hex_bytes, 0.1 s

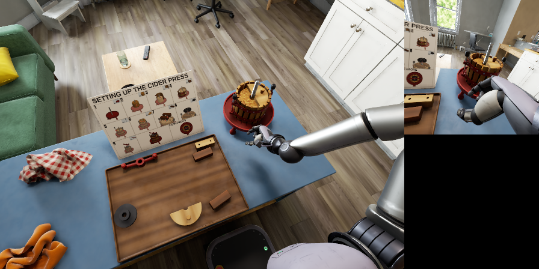R 181 675 368, -56 82 14, 24 -1 97, 19, tips 13 17 104, 13 61 105, 6 37 62, -8 34 55. Base. Camera 850, 0 87 49, 100 0 0

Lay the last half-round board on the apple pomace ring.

88C72D8A58457FC799C1E800800800800800800800800800800800800800800800
